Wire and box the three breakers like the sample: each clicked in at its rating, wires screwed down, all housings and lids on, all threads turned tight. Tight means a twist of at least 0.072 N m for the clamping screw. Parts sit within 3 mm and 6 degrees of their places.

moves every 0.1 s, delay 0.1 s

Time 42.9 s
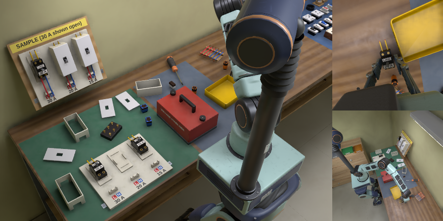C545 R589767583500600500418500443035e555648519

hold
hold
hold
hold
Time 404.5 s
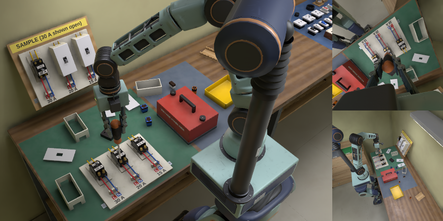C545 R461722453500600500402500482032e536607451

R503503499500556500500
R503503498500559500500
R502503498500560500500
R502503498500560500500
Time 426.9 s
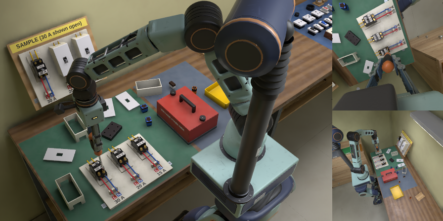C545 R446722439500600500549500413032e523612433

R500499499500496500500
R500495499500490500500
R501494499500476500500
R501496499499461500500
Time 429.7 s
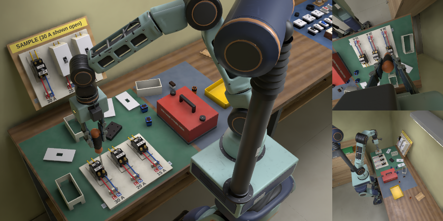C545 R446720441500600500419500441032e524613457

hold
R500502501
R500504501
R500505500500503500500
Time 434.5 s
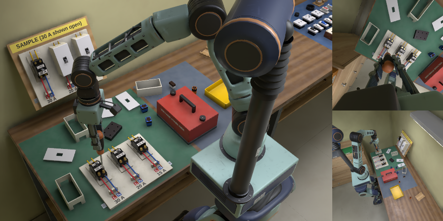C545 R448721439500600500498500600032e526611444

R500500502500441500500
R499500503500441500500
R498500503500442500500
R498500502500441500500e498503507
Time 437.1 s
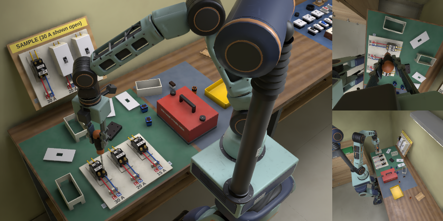C545 R448722441500600500422500562032e525611448

R501503497500559500500
R500503497499559500500
R500503497500560500500
R499503497500559500500
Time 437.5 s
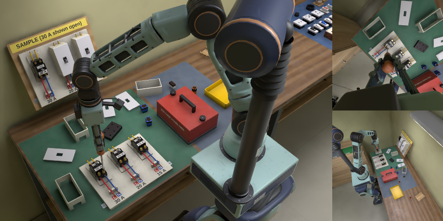C545 R448722440500600500498500600032e525611443

R498503497500559500500
R498503498500560500500
R498503498500559501500
R498503498500559501500
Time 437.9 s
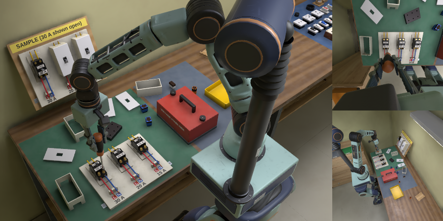C545 R447722439500600500576500565032e525611440

R497503499500559500500
R496503500500560500500e496502487
R497503501500559501500
R498503501501559501500
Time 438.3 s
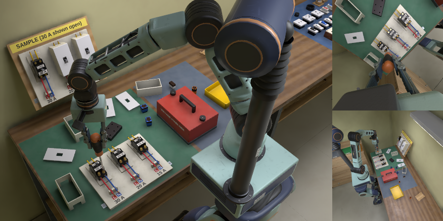C545 R446722439501600500599499483032e524612435

R498503502500559501500
R498503502500556500500
R499503501500535500500
R500503500501513500500
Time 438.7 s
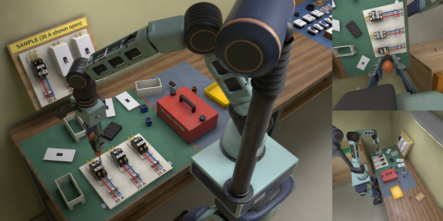C545 R445722439500600500555499417032e523613432

hold
R500503500
hold
hold
R500499500500496500500
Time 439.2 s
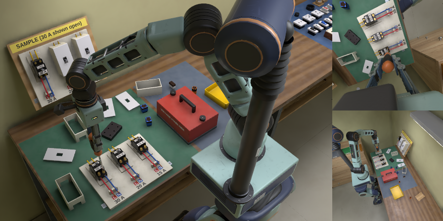C545 R445722439500600500551500414032e523613431

R501495499500490500500
R501494498500476500500
R501496498500461500500
R501499498500450500500
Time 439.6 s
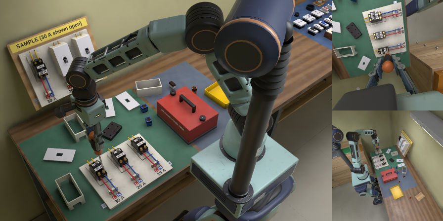C545 R446721439500600500572500430032e524612432

R502500499499444500500
R503499499499442500500
R503499500499441500500
R503500500500441500500
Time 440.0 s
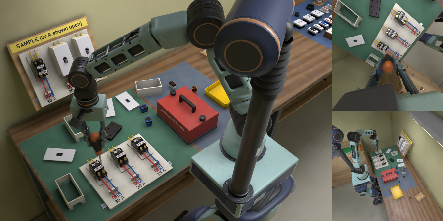C545 R447721438500600500598500517032e525611437

R502501500500442500500
R502500501500441499500
R502500502500441499500
R502500502500441500500
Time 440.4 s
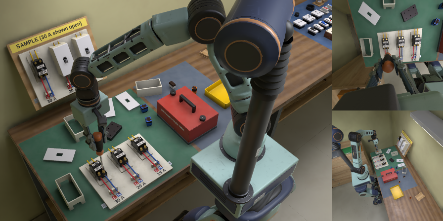C545 R448721439500600500550500587032e526611441

R502500502499441500500
R501500503500441500500
R500500503500441500500
R500500503500441500500e499501506
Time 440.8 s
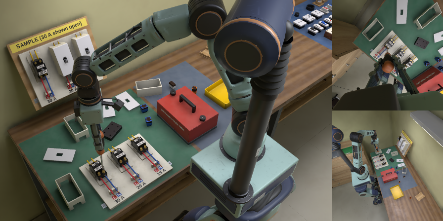C545 R448721440500600500465500594032e526611445

R499500503500441499500
R498500502500441500500
R498500502500441500500
R498500501500441500500
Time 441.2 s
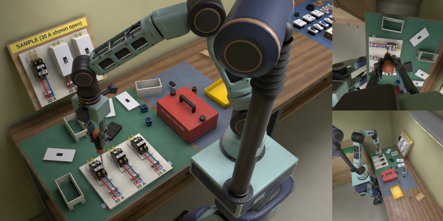C545 R448721441500600500409500542032e526611448

R497500500500441500500
R496500500499442500500
R497500500499446500500
R498500500500465500500
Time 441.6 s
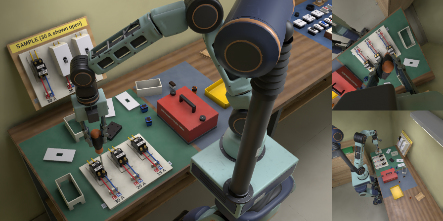C545 R446721441500600500414500449032e524613454

hold
hold
R501500500500500500500
hold
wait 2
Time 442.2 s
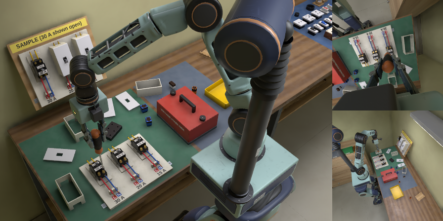C545 R446721441500600500421500439032e524613455

R500502501
R500504501
R500505501500503500500
R501504500500508500500
R502503500500523500500
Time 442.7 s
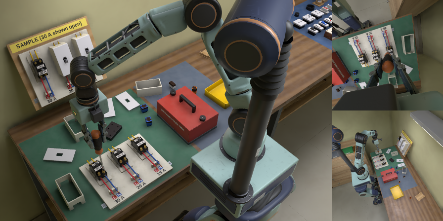C545 R446722441500600500419500442032e524613455

R502503500500540500500
R502503499500551499500
R503503499500557499500
R503503498500559500500
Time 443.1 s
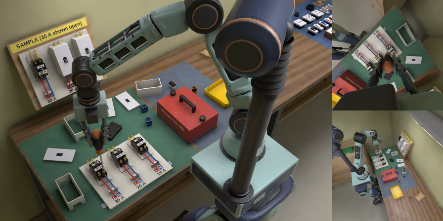C545 R447722441500600500400500500032e525612451

R503503498500560500500
R502503497500560500500
R502503497500559500500
R501503497500559500500
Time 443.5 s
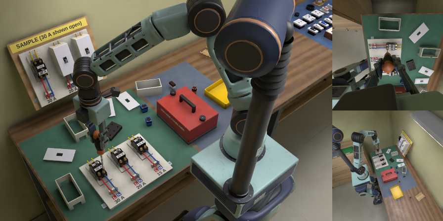C545 R448722441500600500428499569032e525611447

R500503497499559500500
R499503497499560500500
R499503496500560500500
R498503496500559500500e497501486
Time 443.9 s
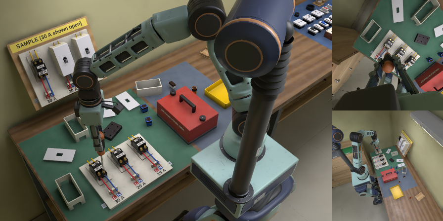C545 R448722439500600500519500598032e525611442

R498503497500559500500
R498503498500559500500
R498503499500559500500
R497503499500559500500
